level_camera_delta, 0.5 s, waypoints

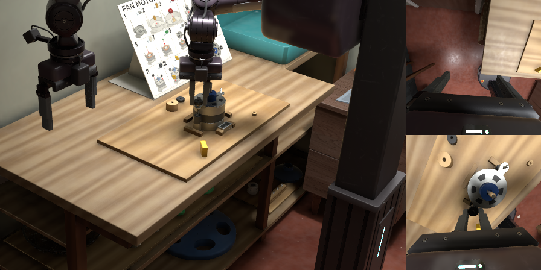R 36 842 1639, 0 100 0, 100 0 6, 23. L -231 659 1200, 0 100 0, 57 0 82, 110. Base. Camera 953, 3 50 86, 100 -6 0

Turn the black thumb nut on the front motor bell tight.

R501499500500500500515 L500500500500500501500 B500499500
